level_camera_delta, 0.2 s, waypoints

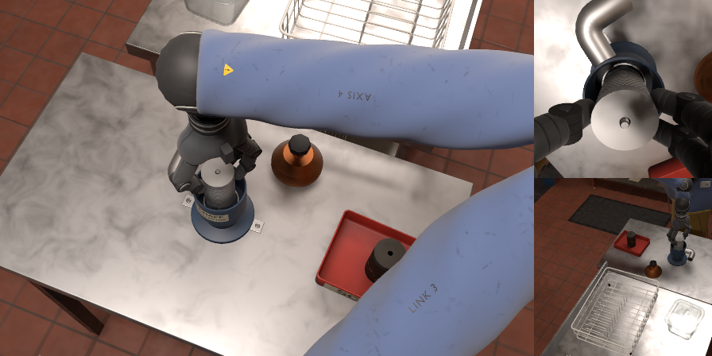R -66 887 443, 0 100 0, 83 0 56, 45, tips 0 -35 176, 15 33 178, -15 34 178. Camera 1918, 2 90 44, 100 -2 0

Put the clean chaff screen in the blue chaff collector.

R500510501500500500485t500528490i500477494m500478494
